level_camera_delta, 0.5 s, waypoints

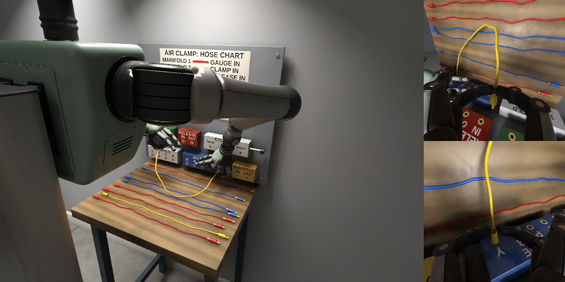R 35 552 965, -25 92 30, -86 -35 38, 16, tips 0 -18 129, 23 101 131, 0 16 130, -23 102 129. L -212 429 966, 35 93 -6, -86 35 38, 1, tips 0 11 129, 23 -78 145, 0 -8 131, -23 -78 145. Base. Camera 604, 1 37 93, 100 -3 0

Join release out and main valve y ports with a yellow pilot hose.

R483453444i500501499m500501500r500500500 L547501493500500500499t500490494i500500500m500517488r500499500 B501500500
